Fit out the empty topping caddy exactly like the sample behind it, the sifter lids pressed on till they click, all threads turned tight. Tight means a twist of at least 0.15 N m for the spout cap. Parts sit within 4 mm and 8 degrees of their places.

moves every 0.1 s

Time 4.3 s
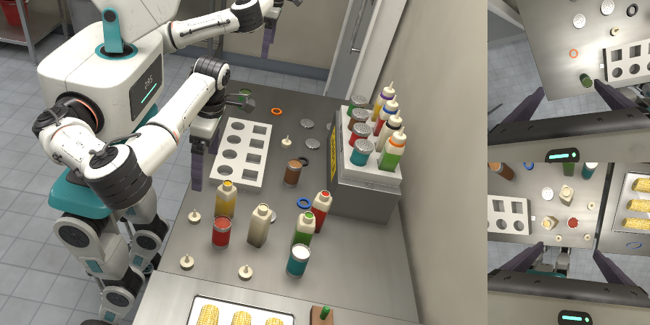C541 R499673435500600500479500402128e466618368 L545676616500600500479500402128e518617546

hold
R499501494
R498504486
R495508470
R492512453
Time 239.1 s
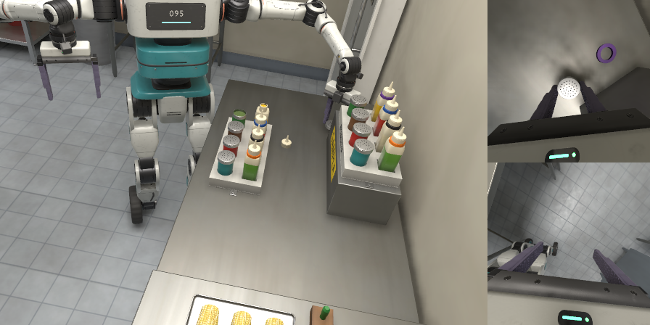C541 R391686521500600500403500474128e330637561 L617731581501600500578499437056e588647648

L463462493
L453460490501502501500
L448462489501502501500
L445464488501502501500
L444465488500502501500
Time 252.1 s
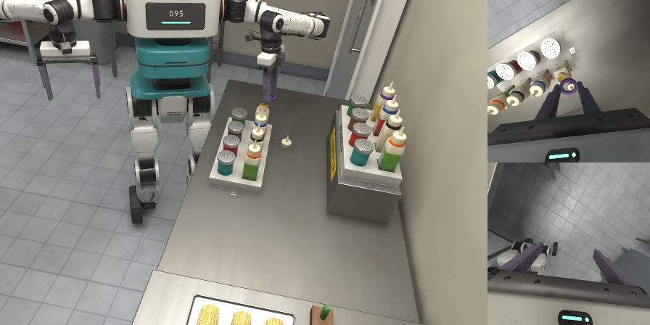C541 R391687521500600500403500474128e330638561 L546693558513599495542499591043e587646614

L490508495e499496494
L498506499
L500504500
hold
hold
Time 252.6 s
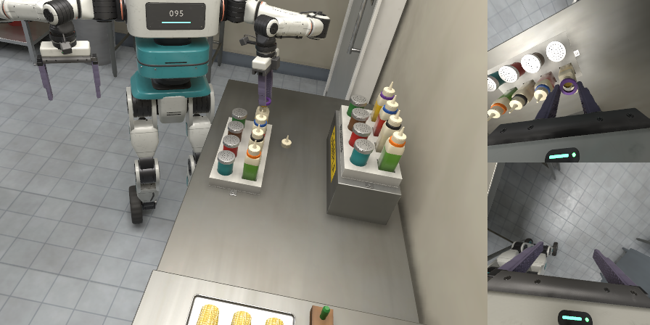C541 R391686521500600500403500474128e330637561 L544696556513599495540500591043e586645613

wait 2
L500503499
L499507498499500500500
L499510499
L500511500
L501512500
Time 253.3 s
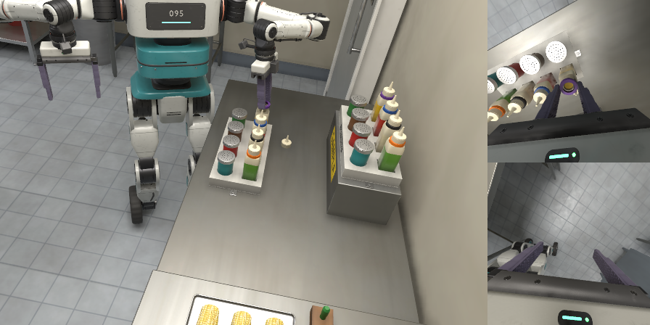C541 R391686521500600500403500474128e330637561 L543700556513599494540500591043e586647613

L500513500
L500510500
L500506500
hold
hold
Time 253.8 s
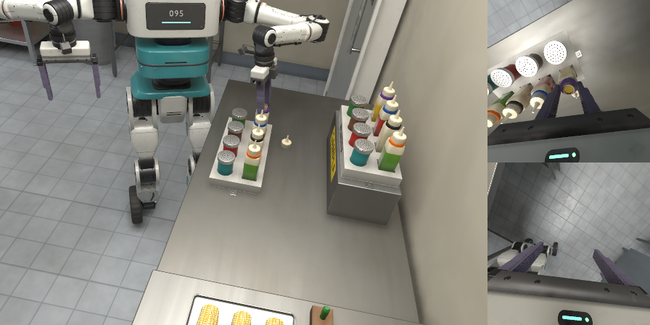C541 R391686521500600500403500474128e330637561 L543704556513599494540500591043e586649614

hold
L500500500500500501513
hold
L500500500500500500500
hold
hold
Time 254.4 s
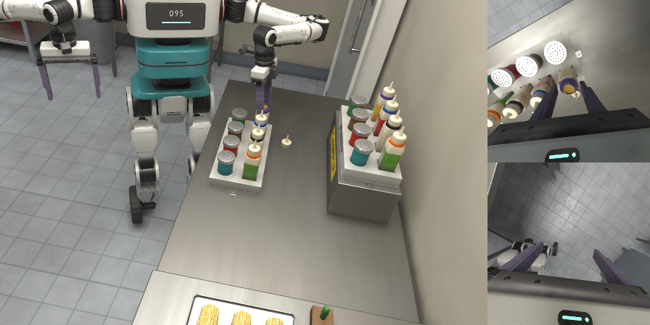C541 R391686521500600500403500474128e330637561 L543704556512599494540501591056e586649614

hold
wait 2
L501491500
L504484499500499500500
L518486496501494501500
L534494491501486502500
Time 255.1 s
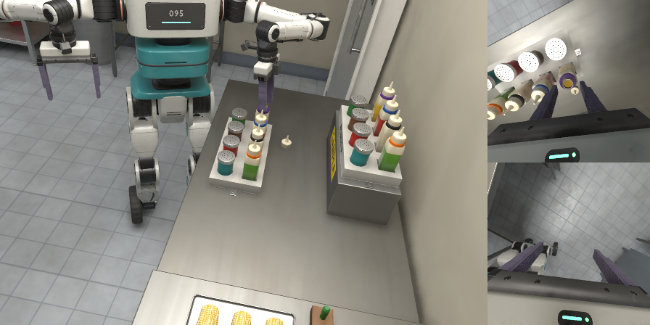C541 R391686521500600500403500474128e330637561 L547699555512599495537501593056e587647615

L545509488501476505500
L548524487501469507500
L539540490501468507500
L526549493500471505500
L513544496499480503500
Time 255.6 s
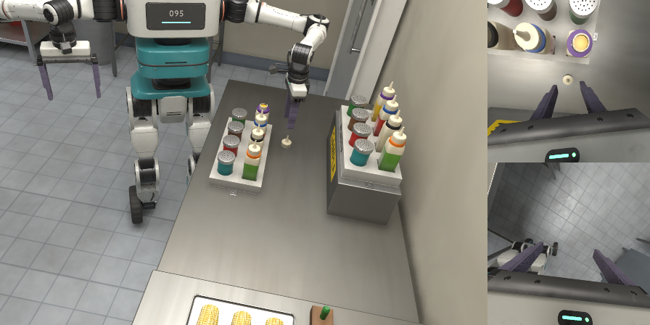C541 R391686521500600500403500474128e330637561 L568715550502600501485500599056e588651621

L504531499499490501500
L500518500
L499508500
L499503500
hold
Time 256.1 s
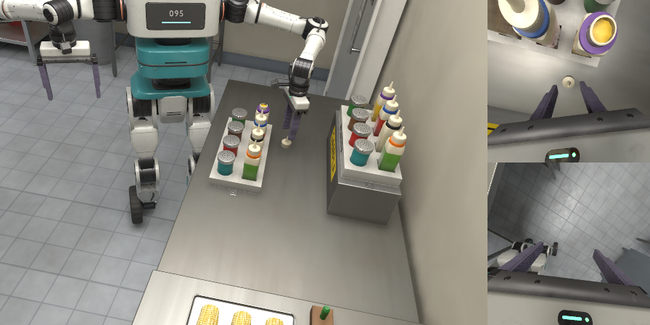C541 R391686521500600500403500474128e330637561 L569724550501600500477500597056e588654622

hold
hold
L500515499500500501500e500499499
L500529499e499504498
L500529499
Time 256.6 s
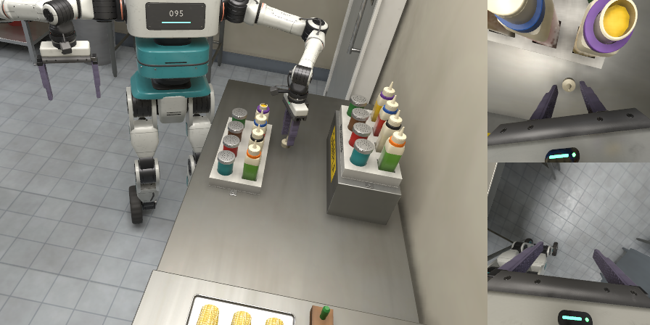C541 R391686521500600500403500474128e330637561 L569732549500600500477500597056e588655622

L500522500500500500460
L500513500499500500460
L500506499499500500460
hold
L499500500500500500460
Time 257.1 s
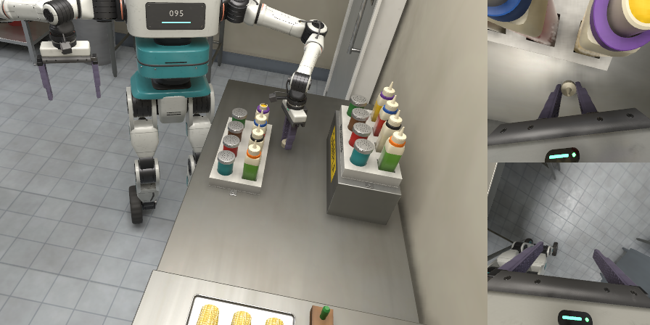C541 R391686521500600500403500474128e330637561 L569737549500600499476500597036e587657621

L499500500500500500490
L500500500500500500490
L500500500500500500490
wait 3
L500492501
L500481501501499500500
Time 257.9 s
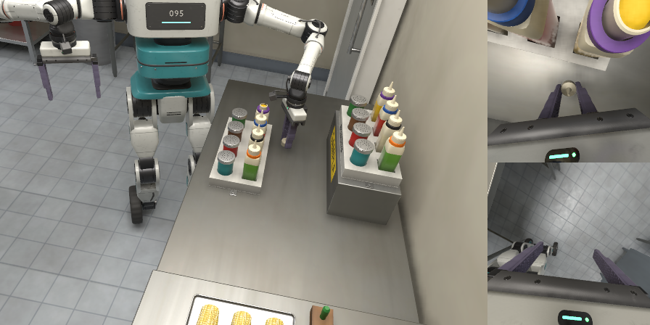C541 R391686521500600500403500474128e330637561 L569734549500600500476500597036e587656622

L499464500501498500500
L496450501501496501500
L490443503501495500500
L484442505500494500500
L473447508500493500500
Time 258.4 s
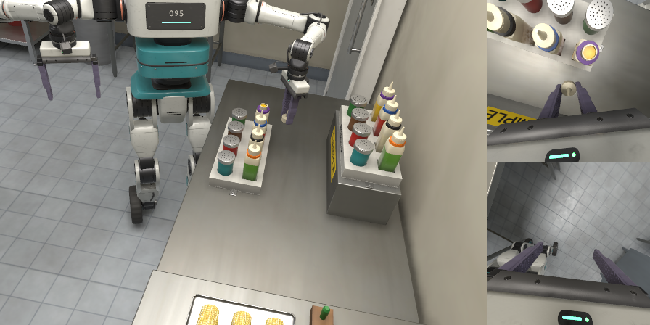C541 R391686521500600500403500474128e330637561 L563706551500600499467501595036e588650622

L464455511501493500500
L458466512501495500500e497488484
L457478512501496501500
L469493509
L483505505501499501500
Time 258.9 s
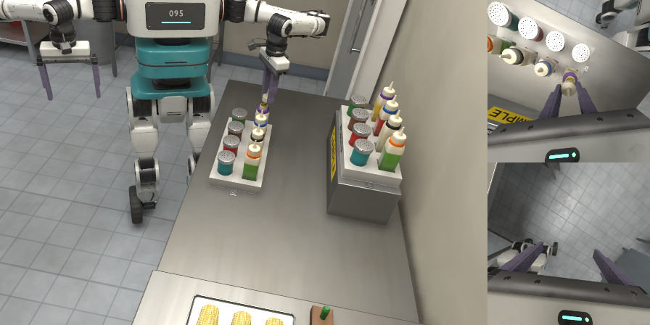C541 R391686521500600500403500474128e330637561 L544694556500600500460500592036e587645615

L493508502
L498506500
L499503500
hold
hold
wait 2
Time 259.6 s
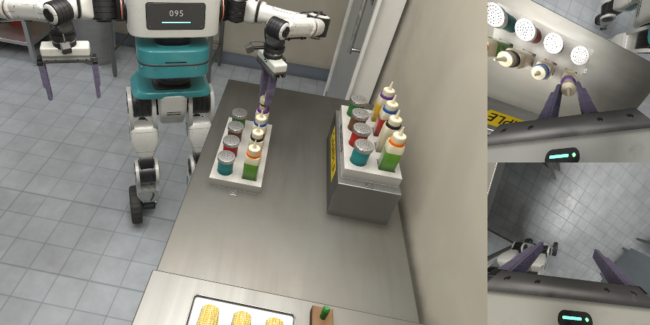C541 R391686521500600500403500474128e330637561 L543696556499600500460500592036e587646615

L499503500
L499507500499500500500
L499509500
L500509500
L500509500
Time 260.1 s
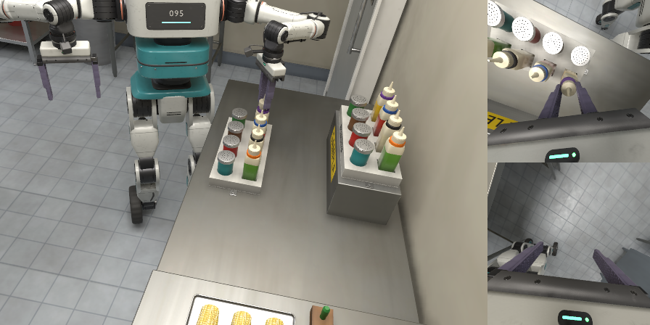C541 R391686521500600500403500474128e330637561 L543700556499600499460500592036e587647616

L500508500
hold
L500503500
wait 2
L500503500500516500500
L500503500500533501500
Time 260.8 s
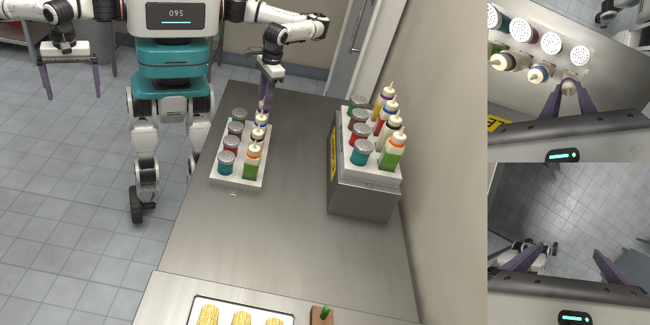C541 R391686521500600500403500474128e330637561 L543701556500600499469501595036e587648616

L500503500501545501500
L500503500500554500500
L500503500500558500500
L500503499500558500500e500498499
L500502499500558500500
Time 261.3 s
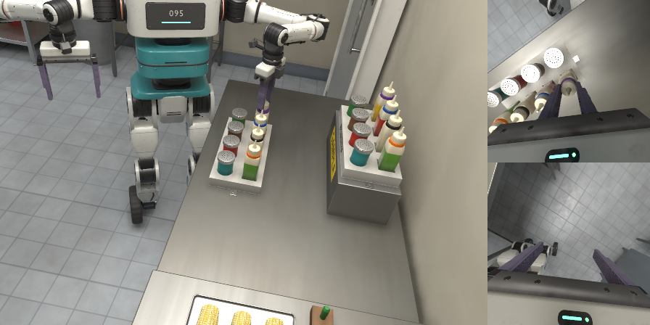C541 R391686521500600500403500474128e330638561 L543701556499600500562500579036e587648615

L500502499500558500500
L500502499500558500500
L500501499500558500500
L500501499500559500500
L500501499500559500500
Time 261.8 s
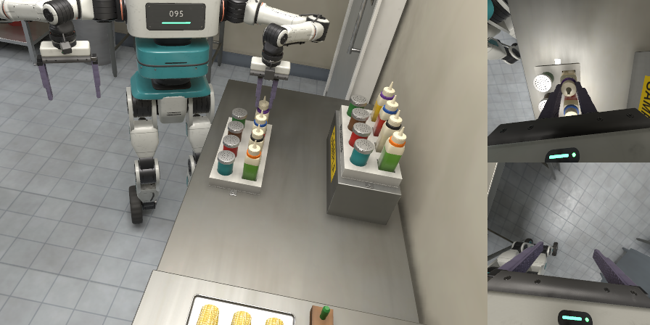C541 R391686521500600500403500474128e330638561 L543701556500600501598500481036e586649614

L500501499499558500500e499498499
L500501499499558500500
L499501499499558500500
L499501499499558500500
L499501499499558500500
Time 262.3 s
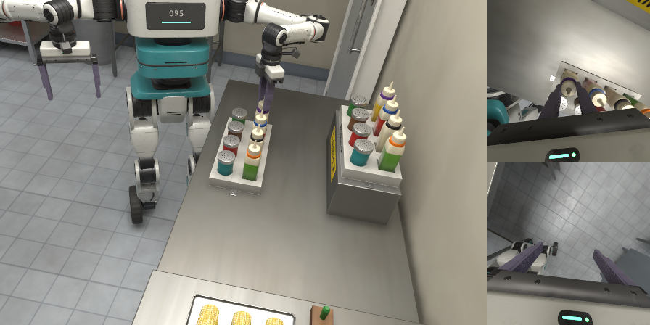C541 R391686521500600500403500474128e330637561 L543701556501600501527500404036e586649614

L499501499499557500500
L499501499499557500500e501498503
L499501499500558500500
L499501499500558501500
L499501499500558501500
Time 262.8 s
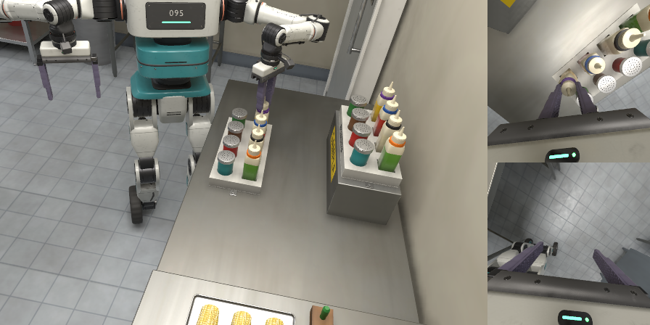C541 R391686521500600500403500474128e330637561 L543701556501600500427501432036e587649615

L499501500499558501500
L499501500499556501500
L499501500500549500500
L499501500500539500500
L499501500500522501500
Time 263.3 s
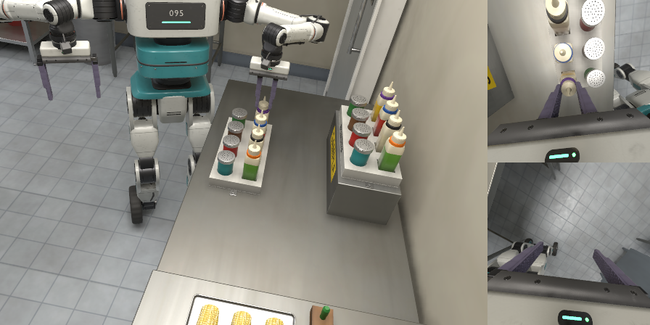C541 R391686521500600500403500474128e330637561 L543701556500600499402501520036e587650615

L500500500500508501500
hold
L499500500
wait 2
L499500500500500501511
hold
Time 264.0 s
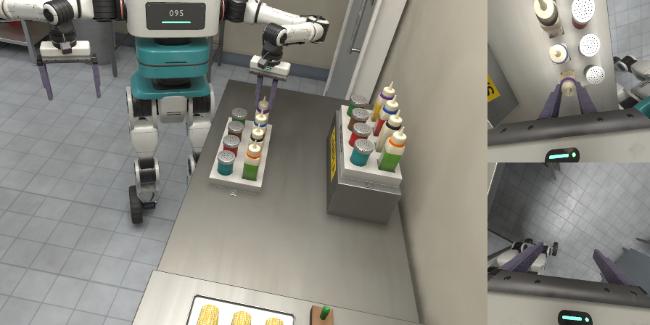C541 R391686521500600500403500474128e330637561 L543701556500600499404500527036e587650616

hold
hold
hold
hold
hold
hold
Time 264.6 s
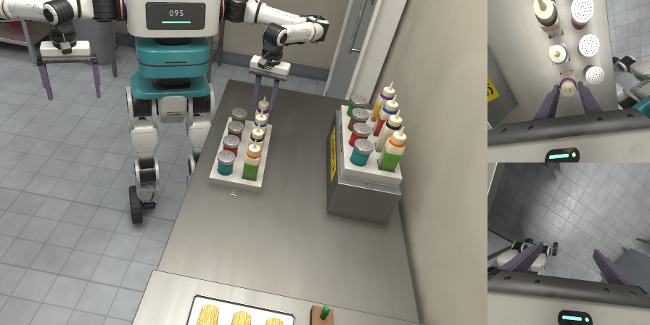C541 R391686521500600500403500474128e330637561 L542701556499600499404500527047e587650616

L501500500500485499500e501496501
L501500499500469499500
L501500499500457500500
L500500500500450500500
L500500500501447500500
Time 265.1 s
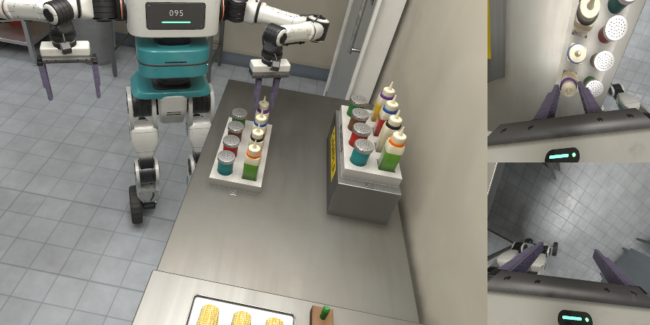C541 R391686521500600500403500474128e330637561 L543701556501600499406500467047e587649615

L500500500501447501500
L500500500500447501500
L500500501500447500500e500497500
L500500501500446500500
L500500500500446500500
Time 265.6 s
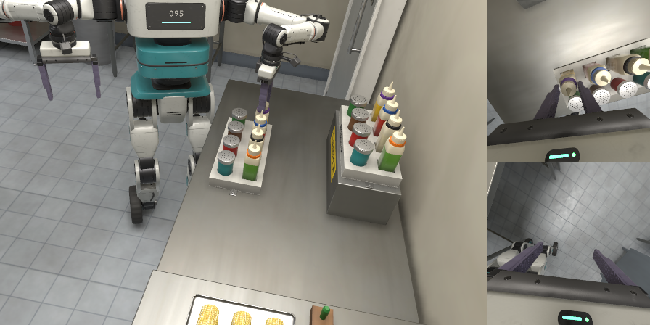C541 R391686521500600500403500474128e330638561 L543701556500600500479500402047e587649615

L499500500500447500500
L499500500500447500500
L500500500500446500500
L500500500500446500500e501497502
L500500500500447500500
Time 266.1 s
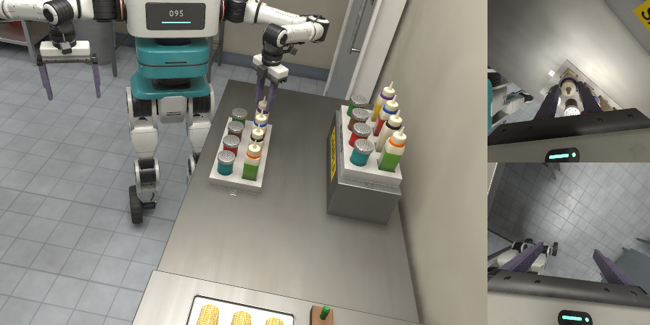C541 R391686521500600500403500474128e330637561 L543701556500600501572501431047e587649615

L500500500499447500500
L500500500499446500500
L500500500500448500500
L500500500500455500500
L500500499500464500460
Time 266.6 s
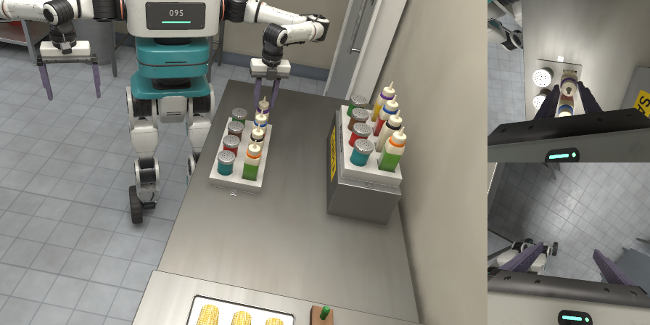C541 R391686521500600500403500474128e330637561 L543701556500600500599500512047e587649615

L500500500500477500460
L500500500500489500460
hold
L500500500500500500460
L500500500500500500490
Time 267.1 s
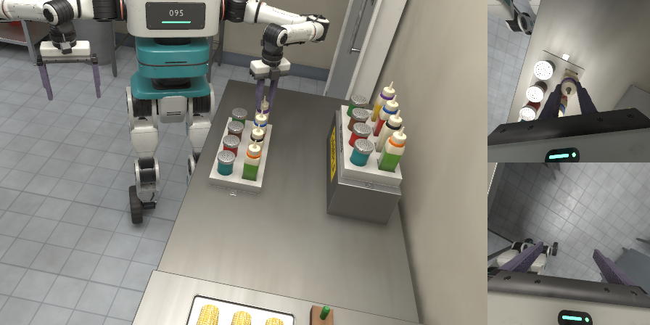C541 R391686521500600500403500474128e330637561 L543701556500600500591500541036e587649615

L500500500500500500490
L500500500500500500490
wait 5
L500500500500515500500
L500501500500531500500e500497500
L500501500500543500500
L500501500500550500500
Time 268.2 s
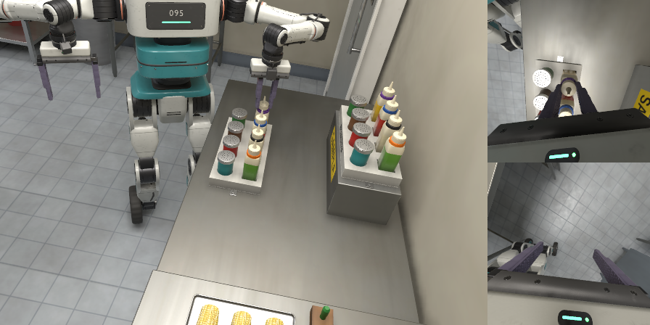C541 R391686521500600500403500474128e330637561 L543701556500600500600500501036e587648616

L500501499500553500500
L500501499500554499500
L500501499500555499500
L500501499500554500500
L500501499500554500500e501498501
